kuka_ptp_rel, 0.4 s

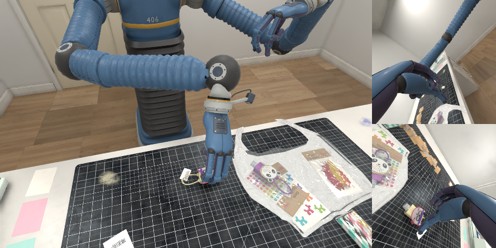R joints 91 9 -76 68 -139 91 -122, 942 45 830, -6 -20 -98, 99 -14 -3, 64, tips 15 2 143, 23 81 142, 6 81 142, -10 82 137. L joints 58 50 -17 108 108 -81 -38, 683 297 1005, 17 -38 -91, -12 91 -40, 34, tips 15 -17 144, 24 -66 142, 6 -66 142, -9 -32 71. Torso joints 222. Camera 1247 -87 1290, -70 16 -69, 23 97 -1

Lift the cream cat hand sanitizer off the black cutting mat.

R: PTP_REL {A1 -1.76, A2 -1.41, A3 -1.69, A4 -1.70, A5 -1.10, A6 -2.22, A7 1.51}
R: GRIP(63.9)
L: PTP_REL {A1 0.38, A2 -3.18, A3 1.38, A4 -3.34, A5 5.39, A6 -5.25, A7 -13.82}
L: GRIP(34.4)
